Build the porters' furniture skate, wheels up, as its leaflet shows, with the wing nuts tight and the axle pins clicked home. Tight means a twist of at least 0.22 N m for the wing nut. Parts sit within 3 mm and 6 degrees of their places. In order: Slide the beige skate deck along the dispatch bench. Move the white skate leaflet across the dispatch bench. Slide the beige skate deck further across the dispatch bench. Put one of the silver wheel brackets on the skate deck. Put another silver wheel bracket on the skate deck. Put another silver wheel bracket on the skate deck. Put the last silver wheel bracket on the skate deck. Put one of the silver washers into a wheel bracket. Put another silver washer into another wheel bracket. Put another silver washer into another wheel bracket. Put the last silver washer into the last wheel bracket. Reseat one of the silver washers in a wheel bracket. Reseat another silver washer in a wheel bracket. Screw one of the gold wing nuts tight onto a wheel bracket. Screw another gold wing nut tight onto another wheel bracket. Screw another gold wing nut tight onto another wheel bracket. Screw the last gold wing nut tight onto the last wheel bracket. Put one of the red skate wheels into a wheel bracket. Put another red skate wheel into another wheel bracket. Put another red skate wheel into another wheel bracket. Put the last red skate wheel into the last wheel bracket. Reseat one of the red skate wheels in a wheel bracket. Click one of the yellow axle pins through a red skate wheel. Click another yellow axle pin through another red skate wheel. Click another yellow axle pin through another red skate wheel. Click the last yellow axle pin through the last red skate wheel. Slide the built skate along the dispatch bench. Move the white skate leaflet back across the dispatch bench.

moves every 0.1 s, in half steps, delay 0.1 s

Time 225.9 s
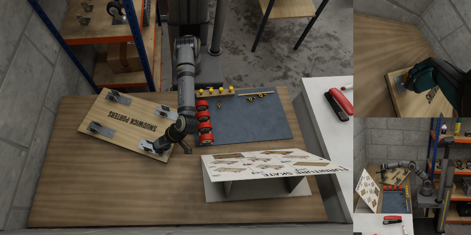C564 R473706313500600501401500483009t512527604i520549605m505548605e499649398

R502514501
R500512500
R501506498
R503504499
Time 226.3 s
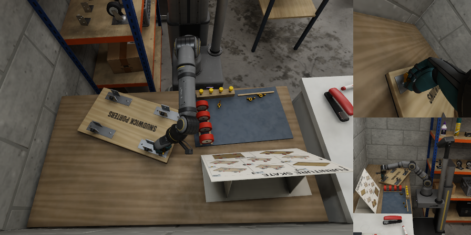C564 R474708313499600500401499483009t512527604i520549605m505548605e500649398

R504502502
R502502505
R497500505
R494500503
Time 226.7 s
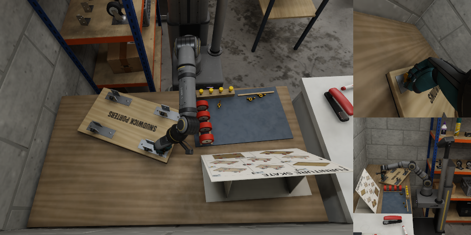C564 R474709313498600500402498483009t512527604i520549605m505548605e500649398

R494500499t500509497i499494498
R493502496t501510497m500495498
R497502494t500508498i499495499m500497499
R501502494
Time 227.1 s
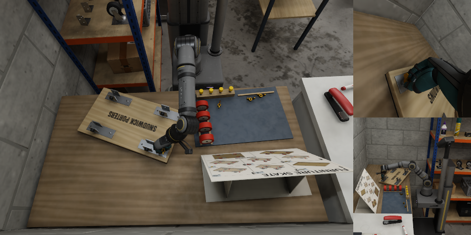C564 R473709313498600500402498483008t512527604i520549605m505548605e500649398

hold
R502502501t501508498
R501506503
R501508503
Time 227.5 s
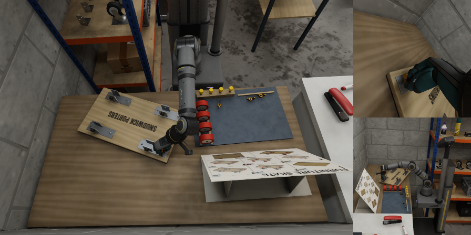C564 R473709312498600500402498483009t512527604i520549606m505548606e500650397

R499508502
hold
R500502500
hold
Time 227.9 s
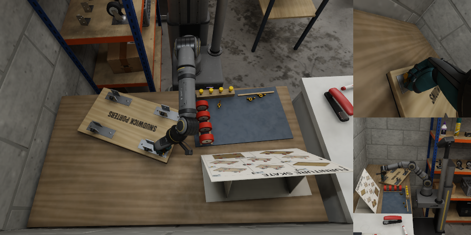C564 R473710313498600500402498483009t512527604i520549606m505548606e500649397

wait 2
R500500500t501506499i499496499
R500498500t500502500i500499500m500499500
R498494499499500497500t500499500i500501500m500501500
R495490497499498497500t500499500i500501500m500501500
R491486486499486497500t500498500i500502500m500502500
R490484477501472498500t500498500i500502500m500503500
R487488464501456498500t500495499i500507499m500507499
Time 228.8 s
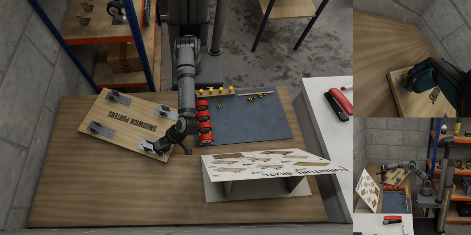C564 R473709312499600499402499481013t512525605i520551606m505550606e499649398

R485494460501444498500t501489499i500511499m500512499
R482498461500436500500t501491500i500511500m500511500
R476498467498434499500t501495500i500507500m500507500
R474498475498432499500
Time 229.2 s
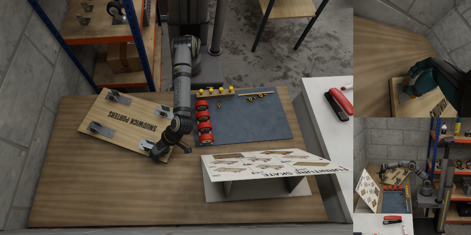C564 R471708307500600500410500457032t512516604i520561605m506561605e496649398

R472498485498434499500
R471498499499444502500t500503500
R472498510499458502500
R477500522499470502500t498505500
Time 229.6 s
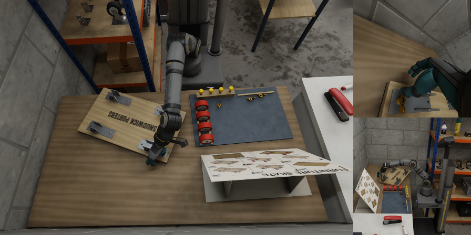C564 R467708304500600500431500427038t515513605i520564605m506563605e490646402

R483500532500480500500
R495500536501484498500t496503500e485476537
R503500538501488498500t495500500i500499500
R515500532501488498500
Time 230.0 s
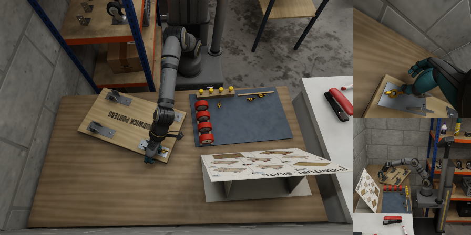C564 R465708308500600500440500420032t515519605i520564605m506563605e488643408

R525502526500488500500t496496500
R534500518500488500500
R538500509500488500500t499494500
R539500498500488500500t500494500
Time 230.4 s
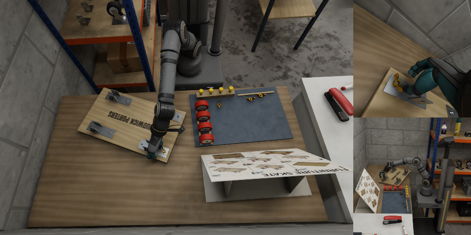C564 R468708312500600500445500416031t510520604i520563605m506563605e489640411

R538500488500488500500t501494500
R532500478500488500500t503495500
R525500470500488500500t504496500
R515500463501488498500
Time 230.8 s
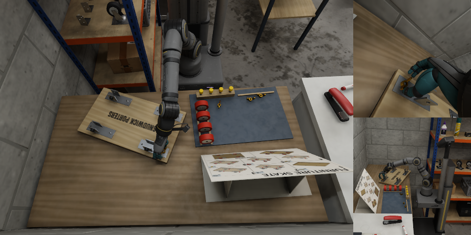C564 R474708310500600500451500413037t509514604i520563605m506563605e489641410

R505500460501488498500t505500501
R493500462500488500500t505502501
R482500466500490500500t505504501
R473500474498490499500t504506500
